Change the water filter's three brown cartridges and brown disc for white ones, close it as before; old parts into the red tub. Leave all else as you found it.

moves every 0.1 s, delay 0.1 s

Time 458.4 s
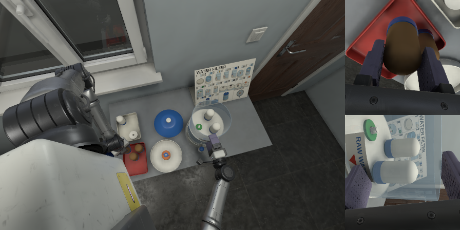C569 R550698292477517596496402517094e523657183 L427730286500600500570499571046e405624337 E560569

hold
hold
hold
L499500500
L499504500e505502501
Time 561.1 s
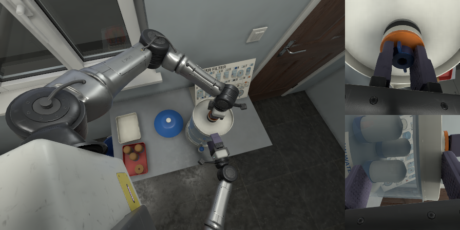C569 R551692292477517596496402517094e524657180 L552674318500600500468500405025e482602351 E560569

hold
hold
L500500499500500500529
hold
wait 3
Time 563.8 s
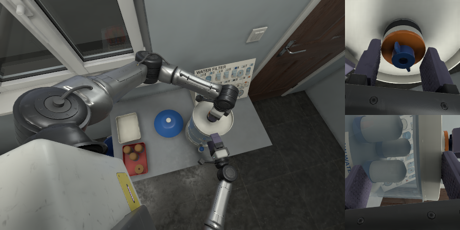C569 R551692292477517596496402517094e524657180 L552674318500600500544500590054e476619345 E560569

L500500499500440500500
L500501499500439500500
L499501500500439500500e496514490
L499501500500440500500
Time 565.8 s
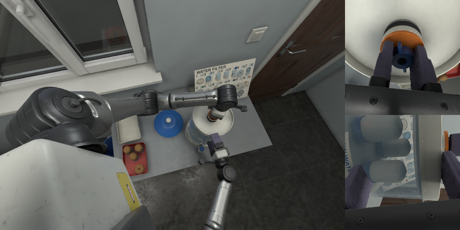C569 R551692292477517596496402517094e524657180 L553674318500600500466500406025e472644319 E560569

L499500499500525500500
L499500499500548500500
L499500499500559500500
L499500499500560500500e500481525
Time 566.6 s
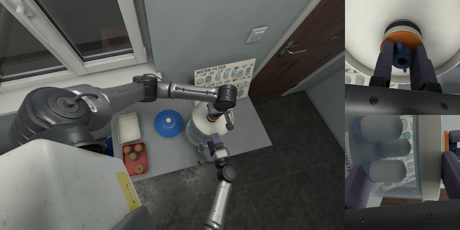C569 R551692292477517596496402517094e524657180 L552674318500600500400500504025e472634333 E560569

L499500499500560500500
L499500499500560500500e504481516
L500500499500560500500
L500500500500561500500
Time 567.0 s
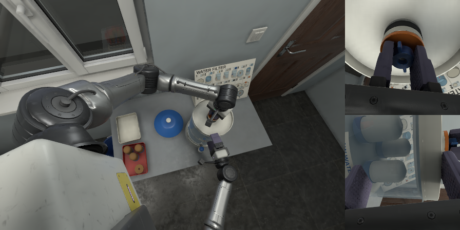C569 R551692292477517596496402517094e524657180 L552674318500600500441500581025e473626340 E560569

L500500499500561500500
L500500499500561500500
L500500499500560500500
L500500499500560500500
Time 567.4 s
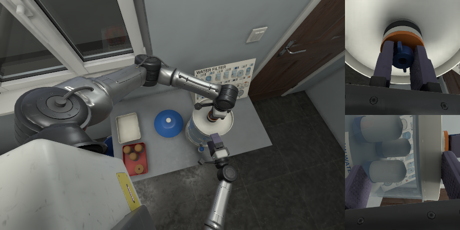C569 R551692292477517596496402517094e524657180 L552674318500600500527500596025e475620344 E560569

L500500499500561500500
L500500499500561500500
L499500499500560500500e505485507
L499500499500560500500
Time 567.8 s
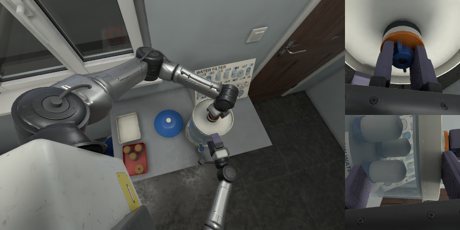C569 R551692292477517596496402517094e524657180 L552674318500600500592500539025e477614347 E560569

L500500499500560500500
L500500499500561500500
L500500499500561500500
L499500499500561500500
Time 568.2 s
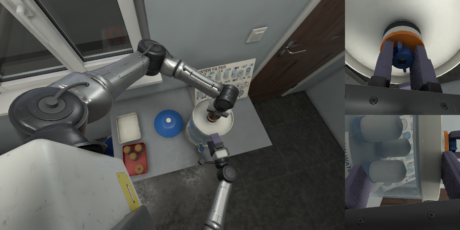C569 R551692292477517596496402517094e524657180 L552675318500600500588500452025e480609349 E560569

L499500499500560500500
L500500499500560500500
L500500499500561500500e506488503
L499500499500557500500
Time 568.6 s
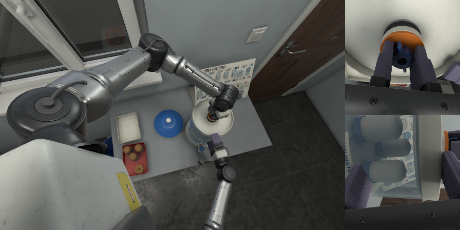C569 R551692292477517596496402517094e524657180 L552675318500600500518500402025e481604351 E560569

L499500499500536500500
hold
L500500500500502500500
hold
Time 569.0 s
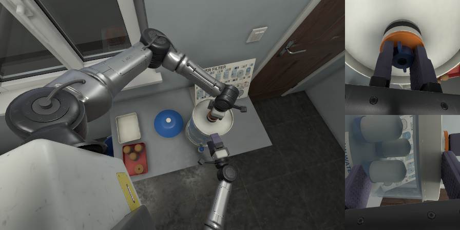C569 R551692292477517596496402517094e524657180 L552675318500600500464500407025e483601351 E560569

hold
L499500499500500500529
hold
hold
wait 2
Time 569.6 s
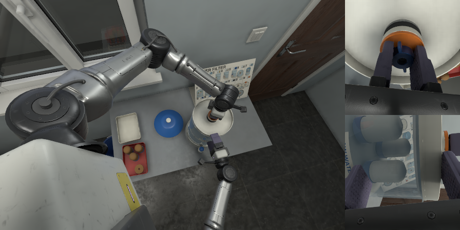C569 R551692292477517596496402517094e524657180 L552675318500600500463500407029e483601351 E560569

hold
hold
hold
L500501500500496500500
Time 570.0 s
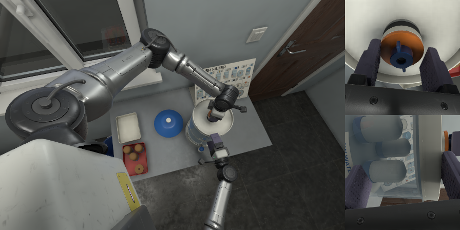C569 R551692292477517596496402517094e524657180 L552675318500600500464500407054e483601352 E560569

L500501500500476500500
L500500500500455500500
L500500500500446500500e496507499
L499500500500444500500
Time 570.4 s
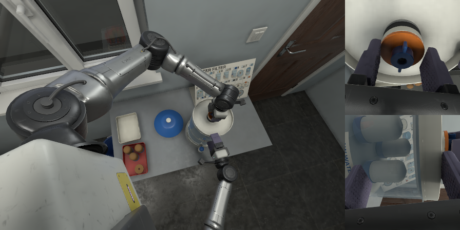C569 R551692292477517596496402517094e524657180 L552675318500600500507500400054e482603351 E560569

L499500500500443500500
L499501499500443500500
L500501499500444500500
L500500500500444500500
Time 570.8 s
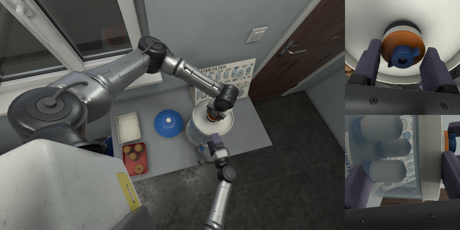C569 R551692292477517596496402517094e524657180 L552674318500600500579500439054e480607350 E560569

L500500500500443500500
L500501499500443500500
L499501499500444500500e497509496
L499500500500444500500
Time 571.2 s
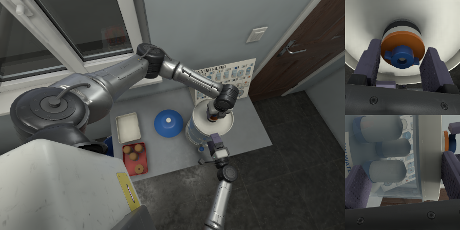C569 R551692292477517596496402517094e524657180 L552674318500600500598500518054e478612348 E560569

L500500500500443500500
L500500499500444500500
L500500499500444500500
L499501500500444500500
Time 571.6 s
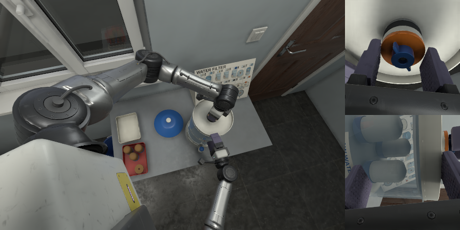C569 R551692292477517596496402517094e524657180 L552674318500600500553500585054e476617346 E560569

L499501500500443500500
L500500499500447500462
L500500499500467500500
L499501500500488500500
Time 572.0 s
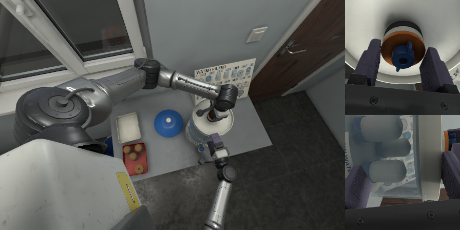C569 R551692292477517596496402517094e524657180 L552674318500600500477500597054e474623342 E560569

L500500500500498500500
L500500500
hold
hold
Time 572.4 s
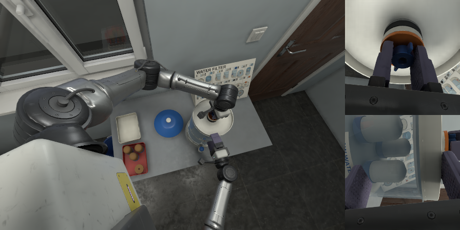C569 R551692292477517596496402517094e524657180 L552674318500600500473500596026e474624341 E560569

hold
L499501499500504500500e501496502
L499501499500523500500
L499501499500544500500
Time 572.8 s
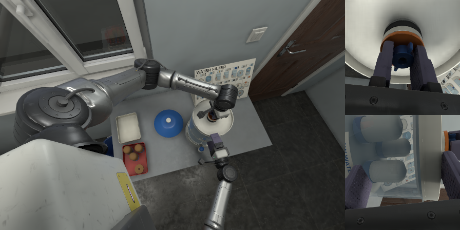C569 R551692292477517596496402517094e524657180 L552674318500600500479500598026e474623342 E560569

L499501499500555500500
L499501499500557500500
L499501499500557500500
L499501499500557500500
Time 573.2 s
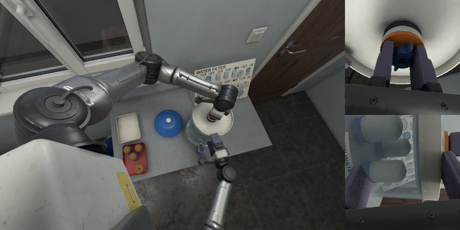C569 R551692292477517596496402517094e524657180 L552675318500600500556500583026e476618345 E560569

L499501500500556500500
L500501500500556500500
L500501500500556500500e506486506
L499501500500557500500
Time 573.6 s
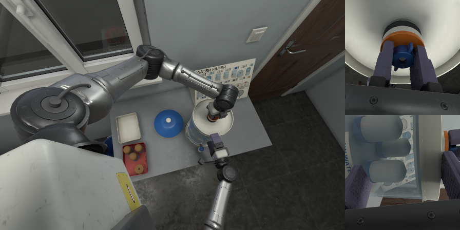C569 R551692292477517596496402517094e524657180 L552675318500600500599500515026e478613348 E560569

L499501500500557500500
L500501499500557500500
L500501499500556500500
L500501499500556500500
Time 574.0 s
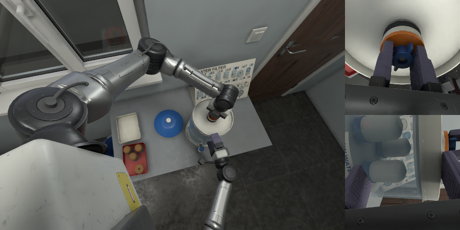C569 R551692292477517596496402517094e524657180 L552675318500600500577500436026e480608350 E560569

L500501500500557500500
L500501499500557500500
L500501499500557500500e505488503
L500501499500552500500
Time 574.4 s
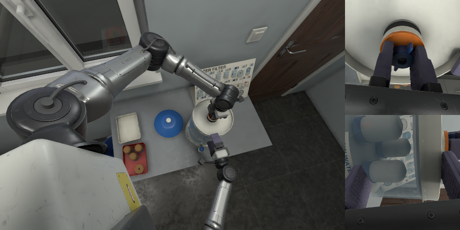C569 R551692292477517596496402517094e524657180 L552675318500600500503500400026e482604351 E560569

L500501499500533500500
L500501499500513500500
hold
hold
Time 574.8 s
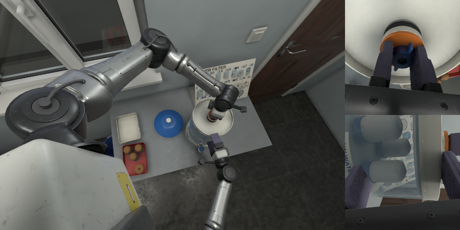C569 R551692292477517596496402517094e524657180 L552675318500600500463500407026e483601351 E560569

L500501499500499500528
hold
hold
hold
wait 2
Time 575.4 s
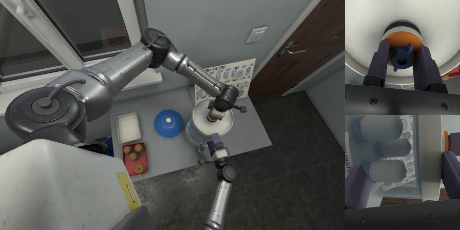C569 R551692292477517596496402517094e524657180 L552675318500600500464500407039e483601351 E560569

hold
hold
L499500500500496500500
L499500500500477500500
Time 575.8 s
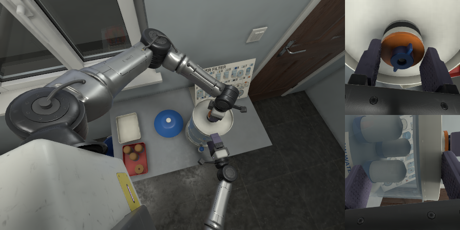C569 R551692292477517596496402517094e524657180 L552675318500600500464500407054e483601351 E560569

L500500500500456500500
L500500500500446500500
L499500500500444500500
L499500500500443500500e496508498
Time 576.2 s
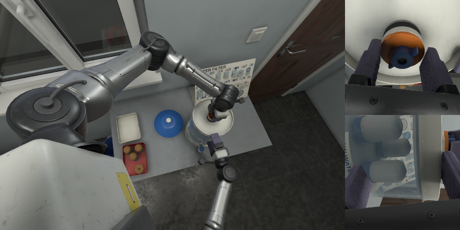C569 R551692292477517596496402517094e524657180 L553675318500600500517500401054e482604351 E560569

L500501499500444500500
L500500499500444500500
L499501499500443500500
L500500500501444500500
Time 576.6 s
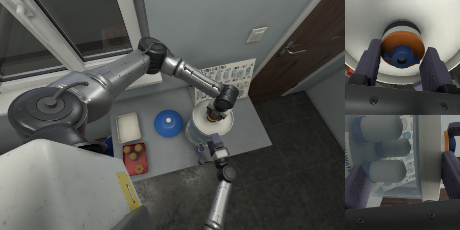C569 R551692292477517596496402517094e524657180 L552675318500600500585500447054e480608350 E560569

L500501500500444500500
L500501500500443500500
L499501499500444500500e496510496
L499500499500444500500
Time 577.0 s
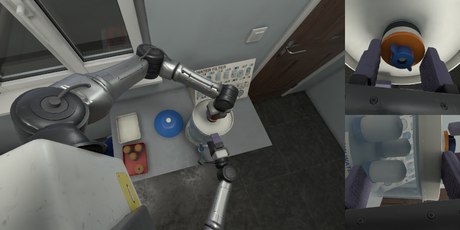C569 R551692292477517596496402517094e524657180 L552675318500600500596500528054e478614347 E560569

L499500500500447500462
L500500500500466500500
hold
hold
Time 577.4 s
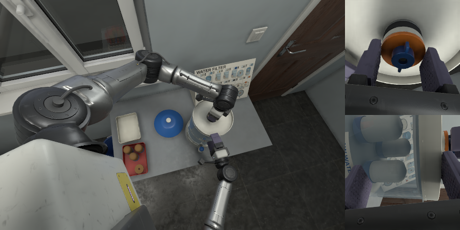C569 R551692292477517596496402517094e524657180 L552675318500600500556500583054e476617346 E560569

hold
hold
hold
hold
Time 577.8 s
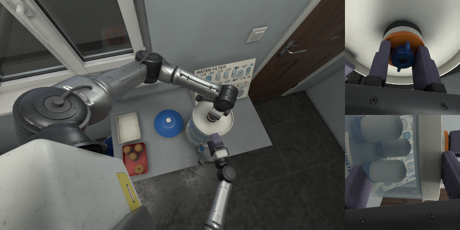C569 R551692292477517596496402517094e524657180 L552675318500600500555500584028e476617346 E560569

L499500500500504500500
L499500500500522500500
L499501499500542500500
L499501500500552500500
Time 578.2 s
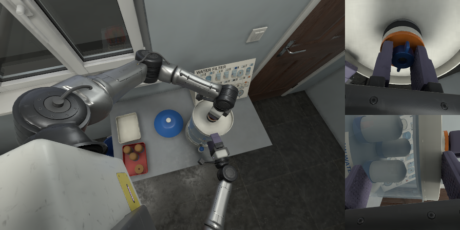C569 R551692292477517596496402517094e524657180 L552675318500600500565500576027e476617346 E560569

L499501500500554500500
L499501500500554500500
L500501500500554500500e506486505
L500501500500554500500
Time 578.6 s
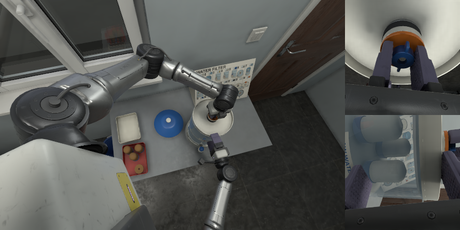C569 R551692292477517596496402517094e524657180 L552675318500600500600500507027e478612348 E560569

L500501500500554500500
L500501499500554500500
L500501499500555500500
L500501499500554500500
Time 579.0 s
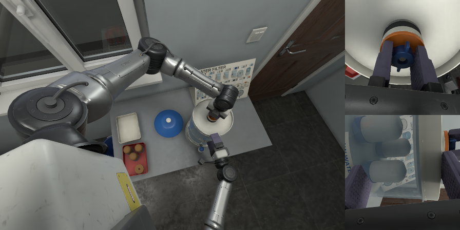C569 R551692292477517596496402517094e524657180 L552675318500600500574500433027e480607350 E560569

L500501500500553500500
L500501499500544500500
L500500499500534500500
L500500499500524500500
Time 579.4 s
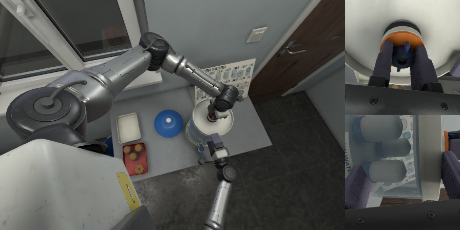C569 R551692292477517596496402517094e524657180 L552675318500600500510500400027e482604351 E560569

L500500499500517500500
L499500499500509500500
L499500499500504500500
hold
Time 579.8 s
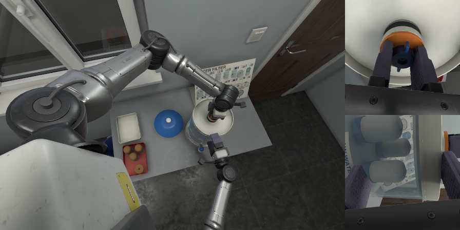C569 R551692292477517596496402517094e524657180 L552675318500600500485500401027e482603351 E560569

hold
L500500499500501500529
hold
hold
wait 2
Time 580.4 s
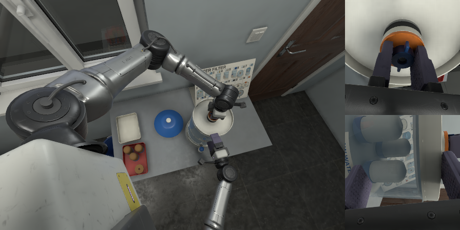C569 R551692292477517596496402517094e524657180 L552675318500600500484500401028e482603351 E560569

L499501500500501500500
hold
hold
R500501497 L500496500
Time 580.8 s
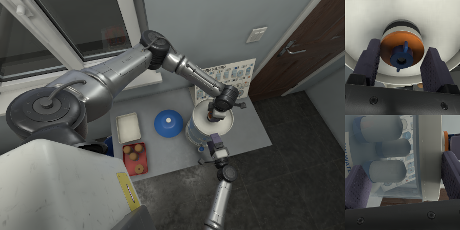C569 R551692292477517596496402517094e524657180 L552675318500600500483500401056e482603351 E560569

R501492495 L500488500
R504488484 L500483500500491500506
R508490468e507500466 L500483501500475500500e497493505
R510495455e505499458 L499485500500464500500e497496504
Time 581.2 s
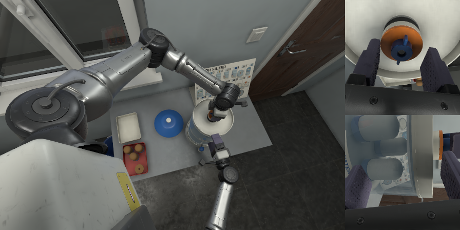C569 R551689289478519596496402518094e525657176 L552671318500600500488500401056e482601352 E560569

R512496451e502498457 L500488499500460500500e497500502
R511496457e500497464 L500492500500464500500e497502500
R509497468e500497473 L500495500500473500500
R505499481e500497485 L500497501500484500500
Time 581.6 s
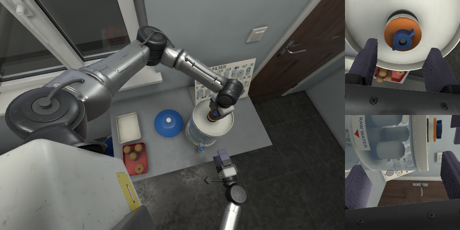C569 R556687270478519596495402519094e526656158 L552665318500600500541500409062e481600353 E560569

L500498501500493500500
R500500499
hold
hold
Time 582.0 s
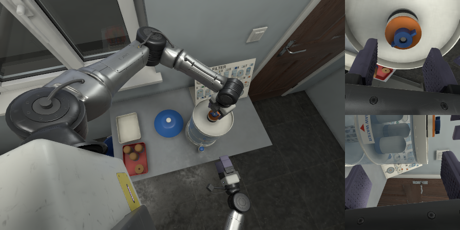C569 R557687265478519596495402519094e526656154 L552664318500600500554500416062e480600353 E560569

L489500503
L476500506
L461501511
L451501513
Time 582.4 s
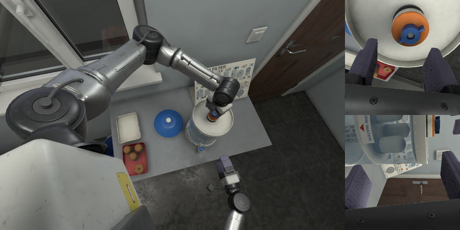C569 R557687265478519596495402519094e526656154 L547664319500600500554500416062e476600355 E560569

L446501515
L445500515
L445500515
L445502515
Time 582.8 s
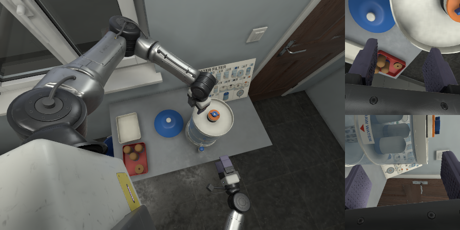C569 R557687265478519596495402519094e526656154 L525664326501600500554500416062e455596362 E560569

L448511514
L454521512
L469536508
L483549505
